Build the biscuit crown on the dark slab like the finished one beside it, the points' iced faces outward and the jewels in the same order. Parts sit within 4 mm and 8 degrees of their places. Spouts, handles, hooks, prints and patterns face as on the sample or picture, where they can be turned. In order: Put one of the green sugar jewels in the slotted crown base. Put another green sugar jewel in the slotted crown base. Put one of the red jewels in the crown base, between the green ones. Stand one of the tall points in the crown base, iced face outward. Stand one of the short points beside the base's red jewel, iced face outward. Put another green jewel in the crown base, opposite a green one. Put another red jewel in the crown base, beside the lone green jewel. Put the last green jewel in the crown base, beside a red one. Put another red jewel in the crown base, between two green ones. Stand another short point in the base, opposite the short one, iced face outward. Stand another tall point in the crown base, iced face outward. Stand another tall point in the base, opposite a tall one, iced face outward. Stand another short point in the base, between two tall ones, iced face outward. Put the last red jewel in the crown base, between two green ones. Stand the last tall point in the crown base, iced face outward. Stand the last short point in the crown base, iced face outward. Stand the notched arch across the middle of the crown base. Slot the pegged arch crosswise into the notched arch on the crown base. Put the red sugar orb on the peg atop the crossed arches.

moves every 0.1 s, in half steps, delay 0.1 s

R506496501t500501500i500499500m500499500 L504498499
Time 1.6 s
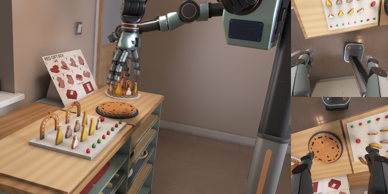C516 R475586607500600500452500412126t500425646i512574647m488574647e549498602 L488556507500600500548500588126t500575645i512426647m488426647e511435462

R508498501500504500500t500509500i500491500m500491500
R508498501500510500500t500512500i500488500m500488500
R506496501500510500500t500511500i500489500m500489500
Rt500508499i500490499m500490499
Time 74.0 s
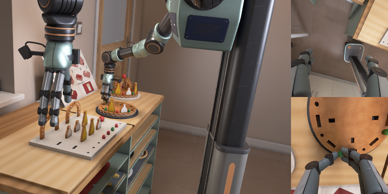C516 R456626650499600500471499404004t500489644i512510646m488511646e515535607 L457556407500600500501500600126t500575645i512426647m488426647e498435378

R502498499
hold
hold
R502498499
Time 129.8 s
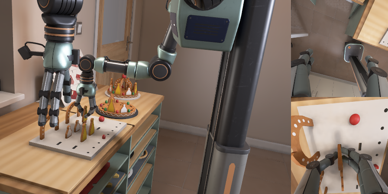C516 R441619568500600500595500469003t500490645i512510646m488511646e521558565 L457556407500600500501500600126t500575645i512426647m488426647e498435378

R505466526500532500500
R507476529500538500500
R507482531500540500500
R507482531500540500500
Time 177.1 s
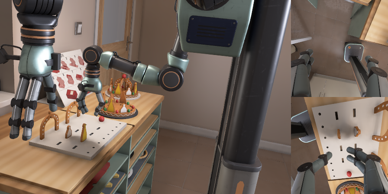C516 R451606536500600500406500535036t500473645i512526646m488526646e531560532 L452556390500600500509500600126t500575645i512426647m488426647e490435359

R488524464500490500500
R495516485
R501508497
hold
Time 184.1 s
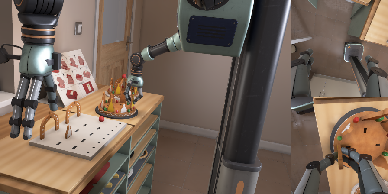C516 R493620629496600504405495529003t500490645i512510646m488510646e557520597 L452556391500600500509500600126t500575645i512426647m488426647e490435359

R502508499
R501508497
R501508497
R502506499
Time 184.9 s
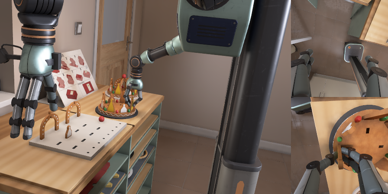C516 R493624629496600504405495529003t500490645i512510646m488510646e556525595 L452556391500600500509500600126t500575645i512426647m488426647e490435359

hold
Rt500505498i500495498m500495498
R502498499t500500499i500499500m500499500
Rt500498500i500502500m500502500
Rt500498500i500503500m500503500
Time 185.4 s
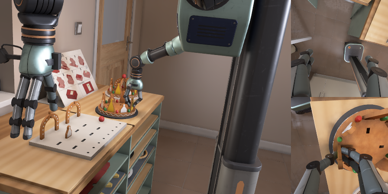C516 R493624629496600504405495529004t500489645i512511646m488510646e556525595 L452556391500600500509500600126t500575645i512426647m488426647e490435359

Rt500497500i500504500m500504500
Rt500491500i500508500m500508500
R502488499t500486500i500513500m500513500
R500478496
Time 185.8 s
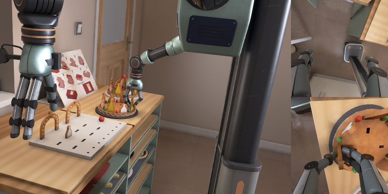C516 R493624629496600504405495529012t500485645i512515646m488515647e556525595 L452556391500600500509500600126t500575645i512426647m488426647e490435359

R493462485
R484452470
R468452446
R456460424499500498500
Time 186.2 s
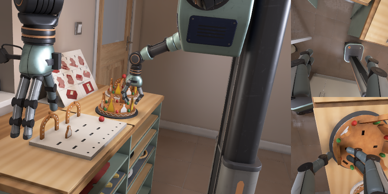C516 R491617626496600504405495529035t500474645i512526646m488525646e557519598 L452556391500600500509500600126t500575645i512426647m488426647e490435359

R444472407
R439486403
R437494399497500499500
R438496401
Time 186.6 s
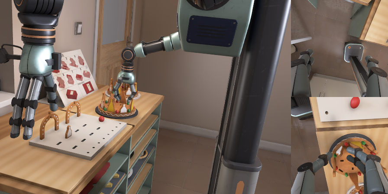C516 R480612609496600504404496529035t500473645i512526646m488526646e556525595 L452556391500600500509500600126t500575645i512426647m488426647e490435359

R438498401
R437500399499500498500
R438498401
R439498403
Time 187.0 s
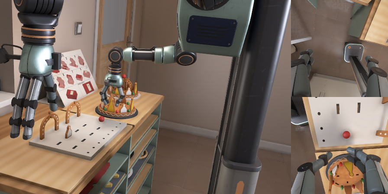C516 R467612588497600502404497529035t500473645i512526646m488526646e547543579 L452556391500600500509500600126t500575645i512426647m488426647e490435359

R438498401497500499500
R437498399
R438498401
R437498399499500498500
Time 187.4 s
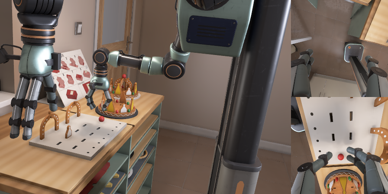C516 R454612568498600501404498529035t500473645i512526646m488526646e534554560 L452556391500600500509500600126t500575645i512426647m488426647e490435359

R439500403
R440504404
R444510409498500501500
R448514416
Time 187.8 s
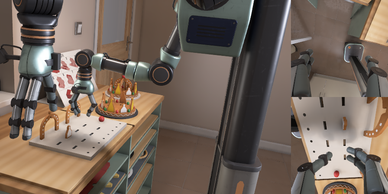C516 R441612548500600501404499530035t500473645i512526646m488526646e520557539 L451556391500600500509500600126t500575645i512426647m488426647e490435359

R462516438
R479516464500500500500
R492512484
R498506496
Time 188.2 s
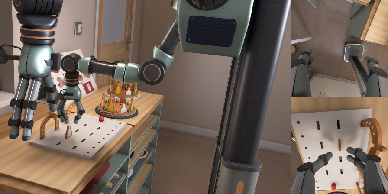C516 R432616534500600500404500529035t500473645i512526646m488526646e512555528 L451556390500600500509500600126t500575645i512426647m488426647e490435359

hold
hold
hold
R503500501
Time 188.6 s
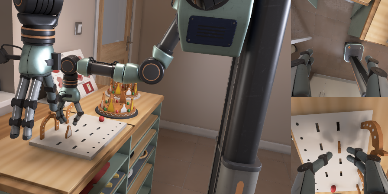C516 R432617533500600500404500529035t500473645i512526646m488526646e511554528 L452556391500600500509500600126t500575645i512426647m488426647e491435359

hold
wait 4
R504498503
hold
hold
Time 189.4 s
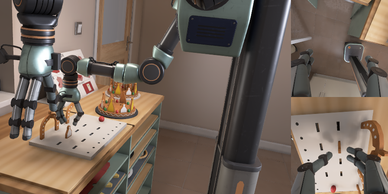C516 R432617534500600500404500529035t500473645i512526646m488526646e512555528 L452556391500600500509500600126t500575645i512426647m488426647e490435359

hold
R501510502t500505500i500496500m500495500
R501522502
R503536501i500496500
R502544499t500505500i500496500m500495500
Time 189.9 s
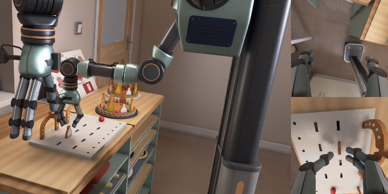C516 R432620534500600500404500529028t500477645i512523646m488522647e511554528 L452556391500600500509500600126t500575645i512426647m488426647e490435359

R502540499t500504500i500496500m500495500
R503528501t500504500i500496500m500495500
R503514501t500504500i500496500m500495500
Rt500504500i500496500m500495500
